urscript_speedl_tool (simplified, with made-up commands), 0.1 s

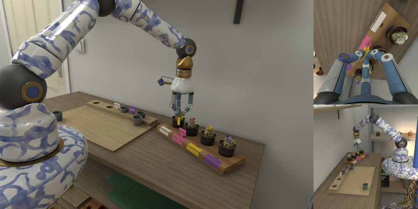R 109 297 758, 0 100 0, 79 0 61, 0, tips 0 -10 147, 7 4 145, -6 4 146. Base. Camera 435, 2 33 94, 100 -5 0

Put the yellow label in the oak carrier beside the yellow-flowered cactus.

speedl(in_tool([-0.217, 0.046, 0.051, -0.02, 0.00, 0.11]), a=5)
rq_move(255)
set_thumb([0.000, 0.000, 0.000])
set_index([0.000, 0.000, 0.000])
set_middle([0.000, 0.000, 0.000])
set_base([0.000, 0.000, 0.00])
